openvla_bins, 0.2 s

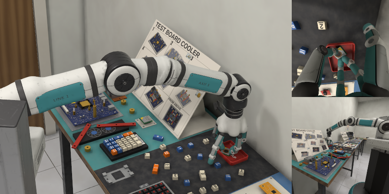R 285 177 1667, 0 82 57, 87 28 -40, 16, tips 0 -23 147, 90 -29 145, 7 10 146, -7 12 147, -90 -29 145. Base. Camera 1085, 4 -83 -56

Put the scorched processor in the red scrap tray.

128 128 128 128 128 128 0 128 128 128 128 128 128 128 128 128 128 128 128 128 128 128 128 128 128
